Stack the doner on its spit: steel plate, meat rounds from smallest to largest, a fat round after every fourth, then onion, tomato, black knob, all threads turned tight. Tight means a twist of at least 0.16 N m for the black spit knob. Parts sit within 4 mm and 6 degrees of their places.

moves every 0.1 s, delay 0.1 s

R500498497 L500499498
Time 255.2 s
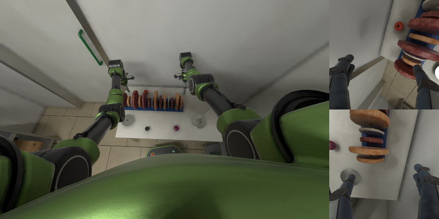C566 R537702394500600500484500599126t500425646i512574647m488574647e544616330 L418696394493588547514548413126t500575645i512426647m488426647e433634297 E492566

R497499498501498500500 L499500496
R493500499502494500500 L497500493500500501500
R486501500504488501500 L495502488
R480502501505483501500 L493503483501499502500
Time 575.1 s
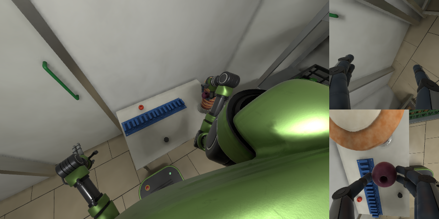C556 R573643384501599516543514411048t500468645i512533646m488532647e556654302 L372689286445563554545577455126t500575645i512426647m488426647e454661205 E471556

R522436526501512502500
R526440528499512502500
R531445532497511501500
R537452536495511501500
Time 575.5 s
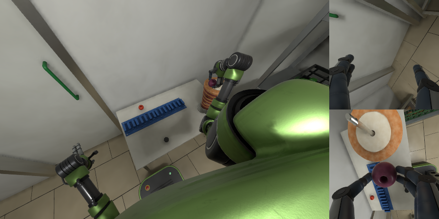C556 R581626393501599515531514406048t500468645i512533646m488532647e565642320 L372689286445563554545577455126t500575645i512426647m488426647e454661205 E471556

R542464539493510501500
R545476539491509502500
R541488533491507501500
R533496524492505501500
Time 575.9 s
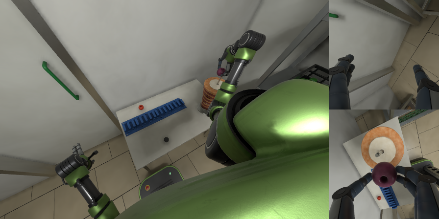C556 R595617406500600505521505402048t500468645i512533646m488532647e574626334 L372689286445563554545577455126t500575645i512426647m488426647e454661204 E471556

R520500513495503500500
hold
hold
R500498499
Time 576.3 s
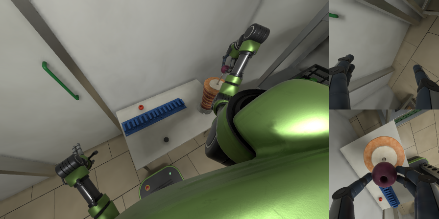C556 R600617409500600500518500402048t500468645i512533646m488532647e576621336 L372689286445563554545577455126t500575645i512426647m488426647e454661204 E471556

hold
hold
R499506499
R498512500
R498518499
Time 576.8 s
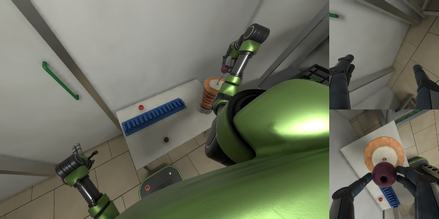C556 R600618410500600500518500402048t500468645i512533646m488532647e575622336 L372689286445563554545577455126t500575645i512426647m488426647e454661204 E471556

R499521499
R499527498
R500533498
R499539498
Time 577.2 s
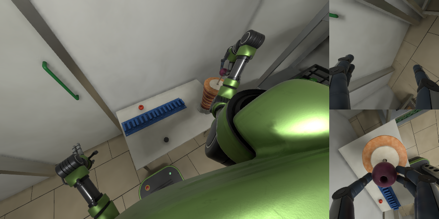C556 R599626410500600500518500402048t500468645i512533646m488532647e574627333 L372689286445563554545577455126t500575645i512426647m488426647e454661204 E471556

R500540499
R499535499
R499528499
R499522499
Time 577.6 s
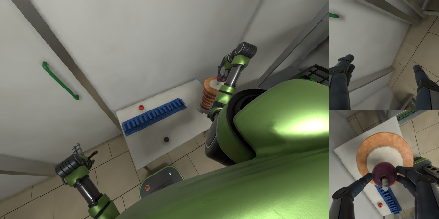C556 R599639410500600500518500402048t500468645i512533646m488532647e571632329 L372689286445563554545577455126t500575645i512426647m488426647e454661204 E471556

R499519498
R500512499
hold
hold
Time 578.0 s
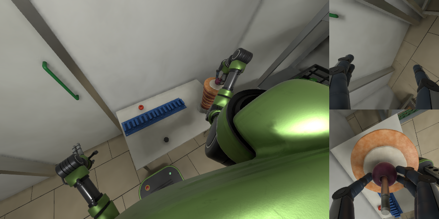C556 R599645410500600500518500402048t500468645i512533646m488532647e571635327 L372689286445563554545577455126t500575645i512426647m488426647e454661204 E471556

hold
R499491498t500507499i500492499m500494499
R499481499t500502500i500497500m500498500
R499466499t500499500i500501500m500501500
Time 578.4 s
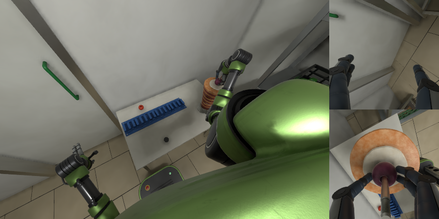C556 R599644410500600500518500402048t500468645i512533647m488532647e571634327 L372689286445563554545577455126t500575645i512426647m488426647e454661204 E471556

R499454499t500498500i500502500m500502500
R500445498t500497500i500503500m500503500
R497445498500499500500t500494500i500506500m500507500
R483461495500495499500t500493500i500506500m500507500
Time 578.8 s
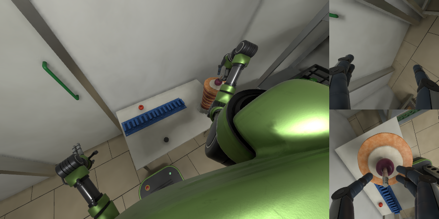C556 R599630410500600500518500402053t500465645i512536647m488534647e574627333 L372689286445563554545577455126t500575645i512426647m488426647e454661204 E471556

R466482493500491498500t500494500
R449504491500486497500
R440518490501484496500
R436526490501482496500
